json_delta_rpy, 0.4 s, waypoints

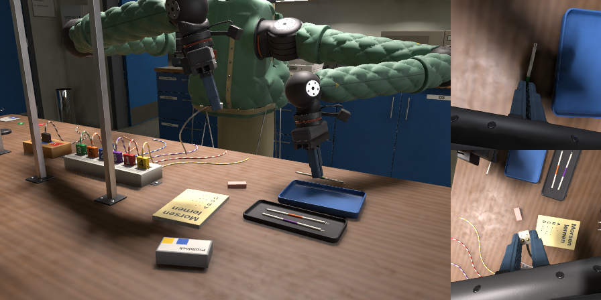R 773 296 207, -9 27 -96, 91 40 3, 15. L 613 497 25, 4 24 -97, 98 -19 -1, 3. Camera 1497 659 347, -87 -41 -29, -43 91 0

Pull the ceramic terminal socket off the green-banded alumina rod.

{"right": {"position": {"x": -0.1, "y": 0.0, "z": 0.0}, "rotation": {"roll": 0.0, "pitch": 0.1, "yaw": -0.1}, "grip": 0.00}, "left": {"position": {"x": 1.0, "y": 0.5, "z": -9.3}, "rotation": {"roll": -0.1, "pitch": 0.0, "yaw": 0.4}, "grip": 0.00}}
